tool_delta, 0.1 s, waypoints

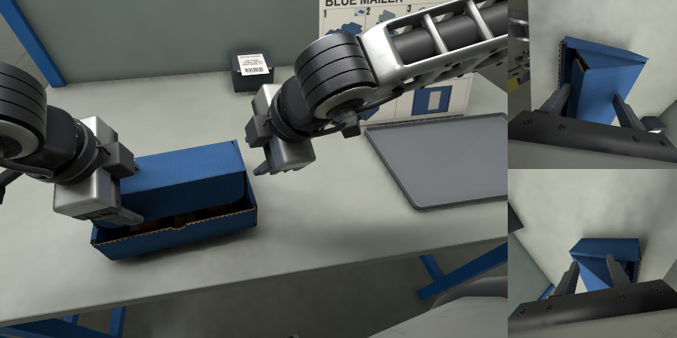R 5 308 293, -33 87 36, 24 45 -86, 49. L -189 319 223, 6 95 30, -25 -28 93, 78. Base. Head -18 50. Camera 436, 0 76 64, 100 0 0

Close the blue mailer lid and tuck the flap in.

R539450494509501498519 L501494507504499499499 B500500500 E501500
